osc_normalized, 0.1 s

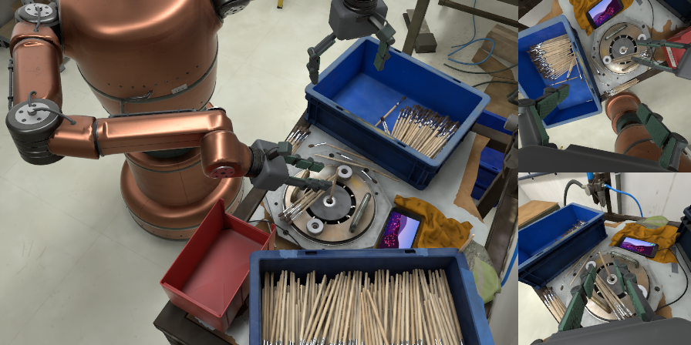R 631 318 145, 1 82 -57, 100 0 2, 42. L 499 413 316, 0 0 -100, 0 -100 0, 138. Camera 1181 34 1048, -55 14 -83, 27 96 -1

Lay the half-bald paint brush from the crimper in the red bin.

[0.000, 0.000, 0.000, 0.000, 0.000, 0.000, 0.40, 0.000, 0.000, 0.000, 0.000, 0.000, 0.000, -1.00]
